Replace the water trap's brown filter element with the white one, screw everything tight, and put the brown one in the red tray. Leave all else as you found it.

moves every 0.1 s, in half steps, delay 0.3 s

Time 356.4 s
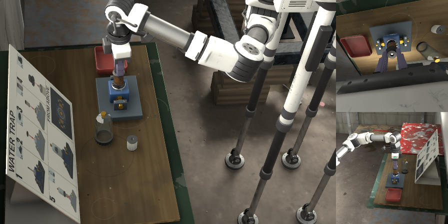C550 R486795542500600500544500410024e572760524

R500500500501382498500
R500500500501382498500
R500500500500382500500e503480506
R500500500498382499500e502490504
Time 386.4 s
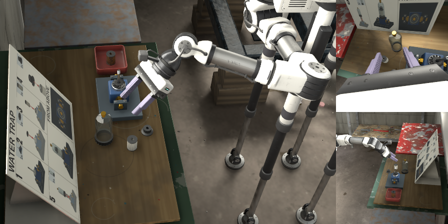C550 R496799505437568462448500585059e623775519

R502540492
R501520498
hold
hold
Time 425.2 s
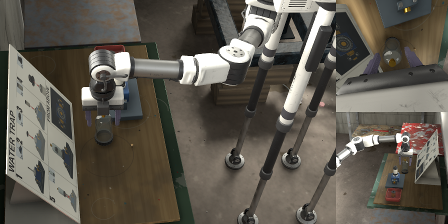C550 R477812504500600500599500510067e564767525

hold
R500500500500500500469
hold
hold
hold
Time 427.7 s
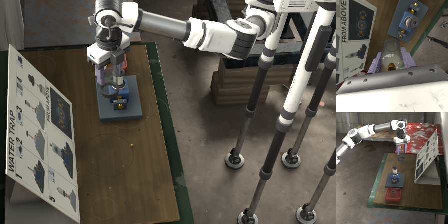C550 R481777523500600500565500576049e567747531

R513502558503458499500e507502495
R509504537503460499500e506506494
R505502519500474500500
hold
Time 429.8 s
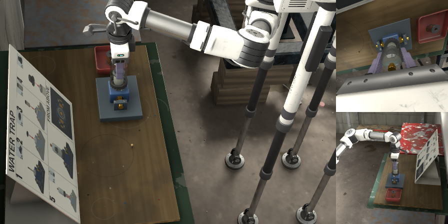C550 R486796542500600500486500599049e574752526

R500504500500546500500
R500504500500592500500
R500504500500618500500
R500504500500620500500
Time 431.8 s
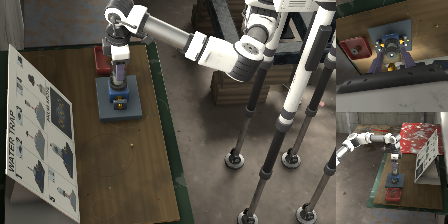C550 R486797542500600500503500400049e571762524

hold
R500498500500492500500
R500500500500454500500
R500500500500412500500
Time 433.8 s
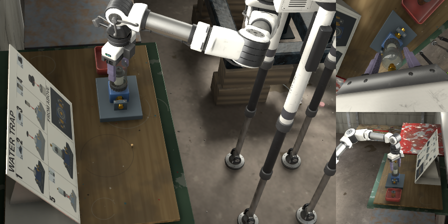C550 R486797542500600500529500596061e574752527

R501500498500382500500e498504499
R500500500500384500500e498502499
R500498500500384500500e498502499
R499498502500382500500
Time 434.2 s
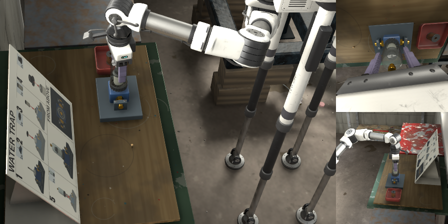C550 R486797542500600500458500591061e574752527

R500502500500382500500e499498502
R500500500500382500500e497500501
R500500500501384498500e498504499
R500500500501384498500e498504499
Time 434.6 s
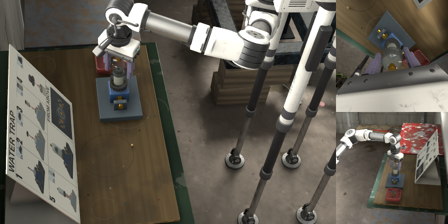C550 R485797542500600500402500521061e574751527

R500500500500382500500
R500500500500390500476
R500498500500426500500
R500500500500464500500
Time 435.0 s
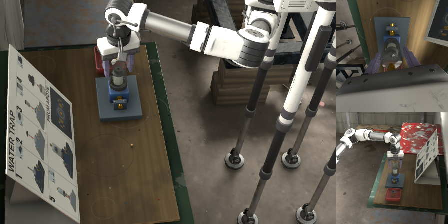C550 R486797542500600500418501443061e574752527

hold
hold
hold
hold
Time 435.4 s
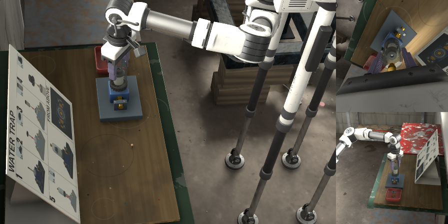C550 R485797542500600500451500413049e575748528

hold
R500502500500546500500e496520491
R500502500500592500500
R500502500500616500500
R500502500500618500500
R500502500500618500500
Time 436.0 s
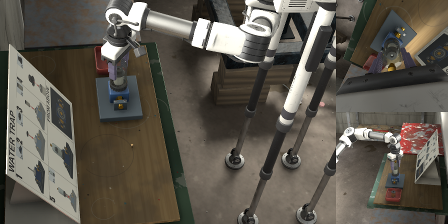C550 R485797542500600500435500424049e574751527

R500502500500618500500
R500502500500618500500
R500502500500618500500
R498502499500618500500
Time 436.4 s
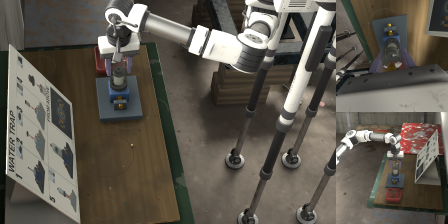C550 R486797542500600500401500486049e573756525

R498502499500618500500e499510497
R498502499502618501500
R498502499502618501500
R498502499502618501500e504496500
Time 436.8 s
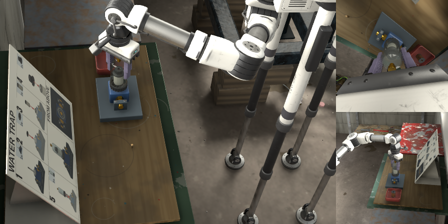C550 R486797542501600500430501571049e571761524

R498502499502618501500
R498502499502618501500
R500500500502618501500e504496500
R500500500502618501500
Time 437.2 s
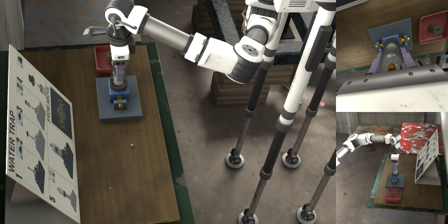C550 R486797542500600500505500600049e571761524

R500500500502618501500e501504498
R499500502502618501500e502496501
R499500502502618501500
R500500500503618499500e497508498
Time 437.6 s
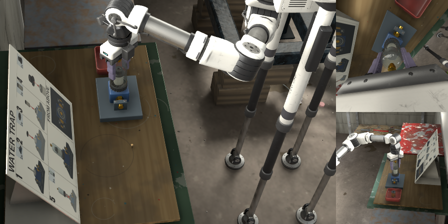C550 R486797542500600499577500564049e572762523

R500500500503618499500e502494501
R500500500502618501500
R500500500500618500500
R500500500500618500500e498504499
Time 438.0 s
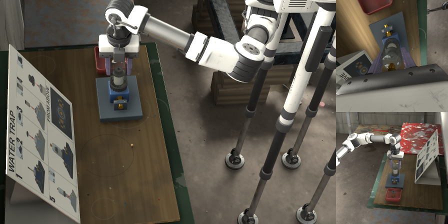C550 R486798542500600500599500486049e572761524

R500500500500618500500e501492503
R500500500500618500500
R500500500500610500512
R500500500500572500500
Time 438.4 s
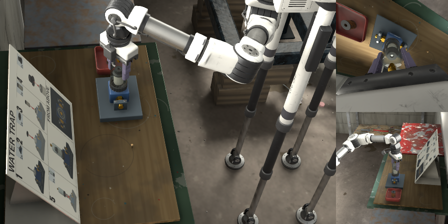C550 R485798542500600500557500418049e572761524

R500500500500530500500
hold
R500500500500492500500
R500500500500454500500
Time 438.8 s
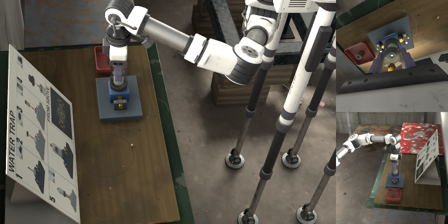C550 R485798542500600500498500400058e571764523

R500500500500412500500
R502500501501388498500e509474505
R500500500501382498500
R500500500500382500500
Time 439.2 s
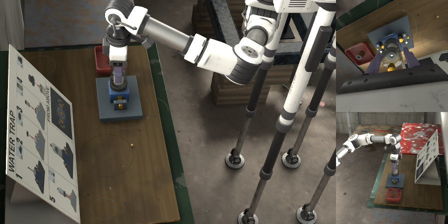C550 R485798542500600500509500400061e571763523

R500500500500382500500
R500500500500382500500
R500500500500382500500e509464512
R500500500500382500500
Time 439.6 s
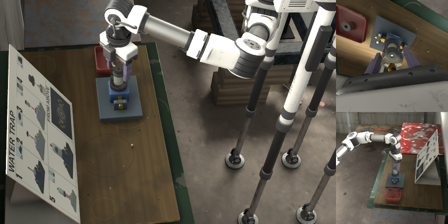C550 R485798542501600500578500437061e572758524

R500500500500382500500e502492504
R500500500500382500500
R500500500500384500500e498510496
R500498500500382500500
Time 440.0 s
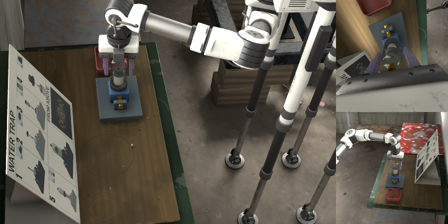C550 R486798542500600500597500526061e574751527

R499500502500382500500e499506497
R500500500500382500500e499504497
R500502500500384500500e498502499
R501500498500382500500e500500500
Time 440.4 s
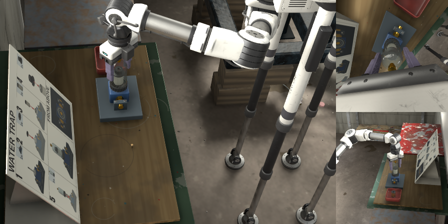C550 R486798542500600500547500588061e574752527

R500500500500382500500
R500500500500382500500e499506497
R500500500500382500500
R500500500500382500500e497506498
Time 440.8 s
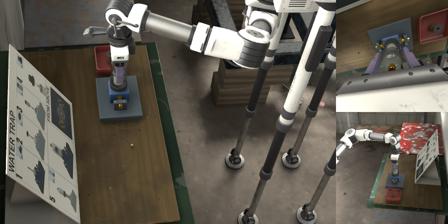C550 R486798542500600500467500594061e574752527

R500498500500382500500e498504499
R500500500501382498500
R500500500501382498500e497498501
R500500500498382499500e499498502
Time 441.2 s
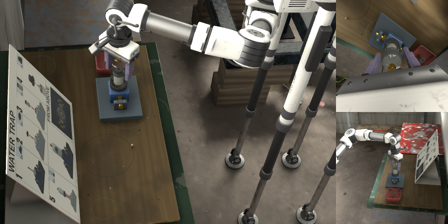C550 R486798542500600500408500539061e574753526

R500502500500384500500
R500500500500384500500e501494503
R500498500500390500476e500498500
R500500500500424500500
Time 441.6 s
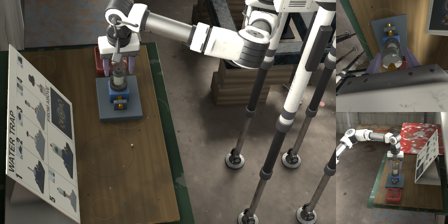C550 R486798542500600500409500459061e574751527

R500500500500464500500
R500500500500490500500
R500500500
hold
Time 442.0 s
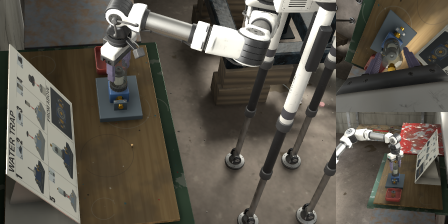C550 R486798542500600500452500412061e575750527

hold
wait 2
R500500500500546500500
R500500500500592500500
R500500500500616500500
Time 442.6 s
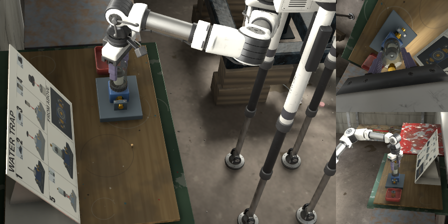C550 R486798542500600500453500411049e575750527

R500500500500618500500
R500500500500618500500
R500500500500618500500e490534490
R500500500500618500500
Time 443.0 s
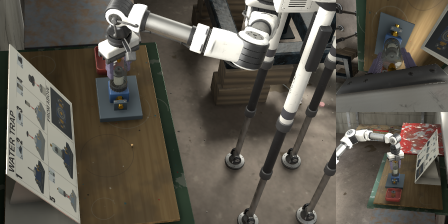C550 R486798542500600500416500445049e574754526

R500500500500618500500
R500500500500618500500e498508499
R500500500500618500500e502498501
R500500500502618501500
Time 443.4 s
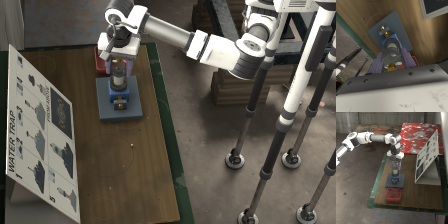C550 R486798542500600500406501535049e572761523

R500500500502618501500e500498500
R500500500502618501500e502494501
R500500500502618501500
R500500500502618501500e498512496
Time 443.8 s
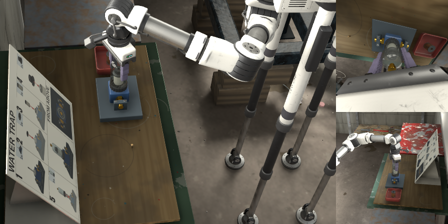C550 R486798542500600500462500593049e572762524

R500500500502618501500e503500499
R500500500502618501500
R500500500502618501500e498506499
R500500500502618501500e502494501
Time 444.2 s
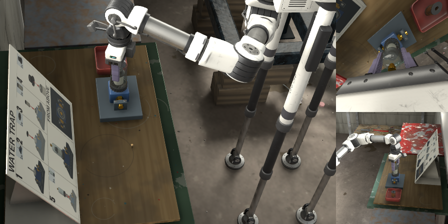C550 R486798542500600500543500590049e572762523

R500500500502618501500
R500500500502618501500e498504499
R500500500502618501500e502496501
R500500500502616501500
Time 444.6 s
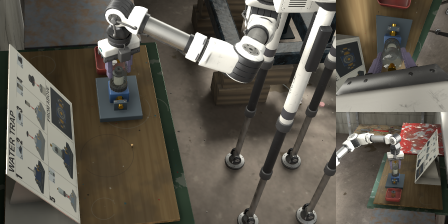C550 R486798542500600500596500529049e572761523

R500500500500618500500e497506498
R500500500500618500500e502494501
R500500500500618500500
R500500500500618500500
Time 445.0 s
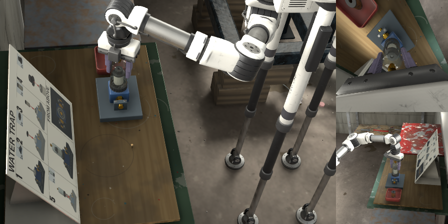C550 R486798542500600500587500450049e572762523

R500500500500610500512
R500500500500572500500
R500500500500530500500
hold
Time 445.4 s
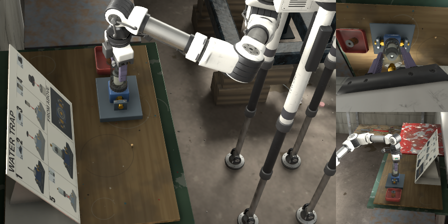C550 R486798542500600500522500402049e571764523

R500500500500492500500
R500500500501454498500
R500500500501412498500
R500500500500388500500
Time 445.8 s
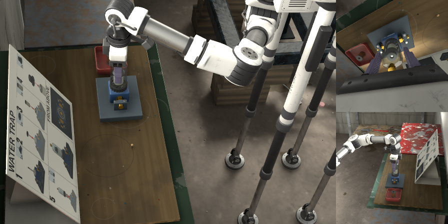C550 R486798542500600500500500400061e571765523

R500500500500382500500e510470506
R500500500500382500500
R500498500500382500500
R500500500500384500500
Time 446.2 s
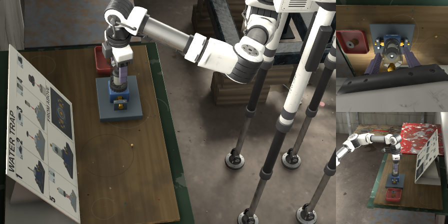C550 R485798542500600500557500418061e572760524

R500500500500384500500
R500500500500382500500
R500498500500382500500e504488505
R500500500500382500500
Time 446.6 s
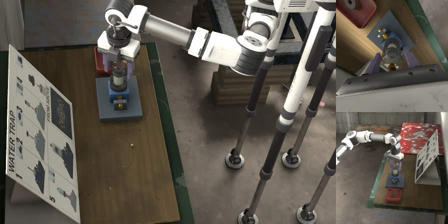C550 R485798542500600500599500486061e574755525

R500500500500384500500e500502500
R500498500500384500500e499504497
R500500500500382500500
R500500500500382500500e500500500
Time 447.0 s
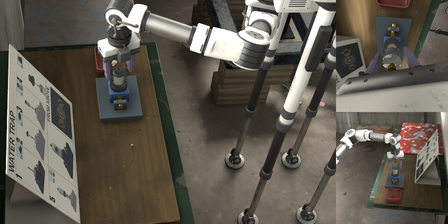C550 R486798542500600500583500555061e574752526

R500500500500382500500
R500502500500384500500e499506497
R500500500500382500500e498502499
R499502502500382500500e500502500
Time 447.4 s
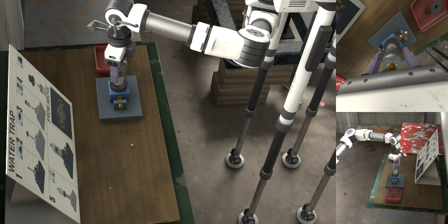C550 R486798542500600500516500599061e574752526

R500500500500382500500e498502499
R500498500500384500500
R500500500500384500500e497506498
R500500500500382500500
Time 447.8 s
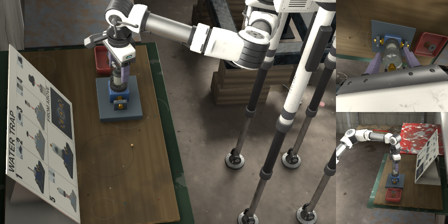C550 R485798542500600500430500572061e574752526

R500502500501390498476e501494503
R500498500500426500500
R500500500500464500500e497506498
hold
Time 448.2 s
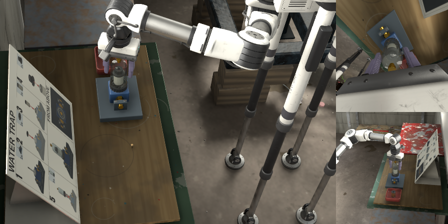C550 R485798542500600500400500508061e574753526

hold
hold
R500500500
hold
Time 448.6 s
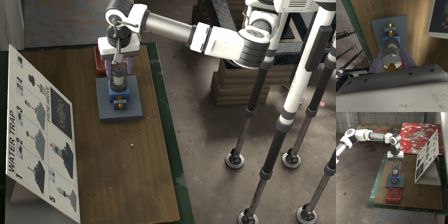C550 R486798542500600500404500473049e574752526

hold
R500500500500546500500
R500500500500592500500
R500500500500616500500
R500500500500616500500
R500500500500616500500
R500500500500616500500
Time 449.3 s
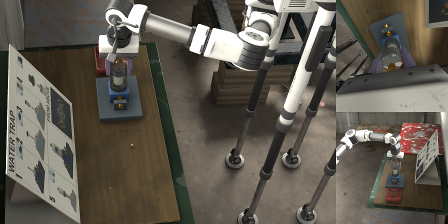C550 R486798542500600500400500504049e574754526

R500500500500616500500
R500500500500618500500e498514496
R500500500500618500500e503502499
R500500500502616501500
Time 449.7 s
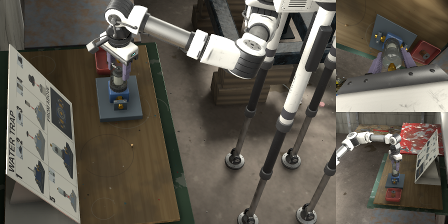C550 R486798542500600500434500575049e572760524

R500500500502616501500e503500499
R500500500502618501500e502494501
R500500500502618501500
R500500500502616501500e498512496
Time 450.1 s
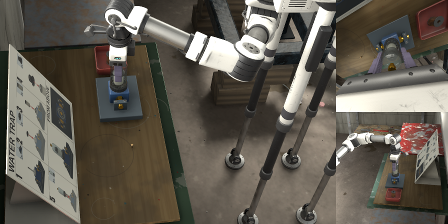C550 R486798542501600500520500598049e572762523

R500500500502616501500e500498500
R500500500502616501500
R500500500502618501500e498506499
R500500500502618501500e502496501
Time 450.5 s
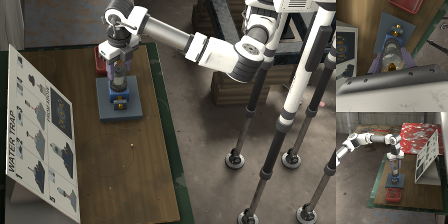C550 R486798542500600500586500552049e572762523

R500500500502618501500
R500500500502616501500e498504499
R500500500503616499500e502494501
R500500500503610499500
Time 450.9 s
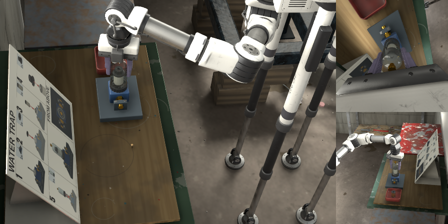C550 R486798542500600500596500472049e572762523

R502500501500574500500
R500500500499536502500
hold
hold
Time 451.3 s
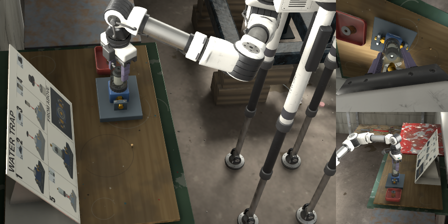C550 R485798542501600501558500419050e572761524

R500500500500504500523
hold
hold
hold
hold
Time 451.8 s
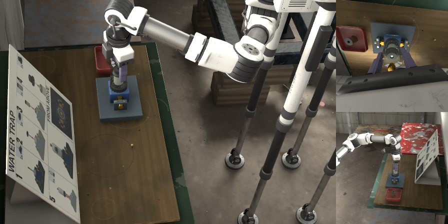C550 R485798542501600500545500411049e571762523

hold
R500498500
R500484500
R500464500
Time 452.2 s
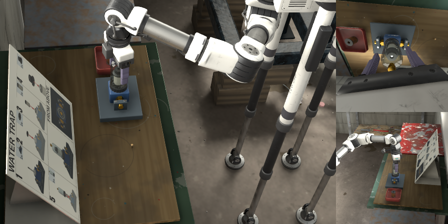C550 R486798542501600500544500410072e571762523

R500438500
R505420503500500500509
R528416516
R556428532500500500523
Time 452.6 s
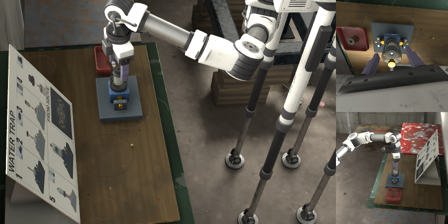C550 R486794542501600500544500410072e571761524

R581452544
R593474551500500500526e570482490
R591490550e573488489
R581496544501498498505
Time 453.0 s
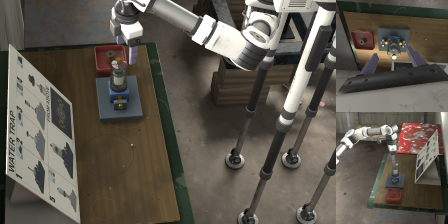C550 R493778546500600500544500410086e574753526

R559498534
R540500523
R521500512
hold
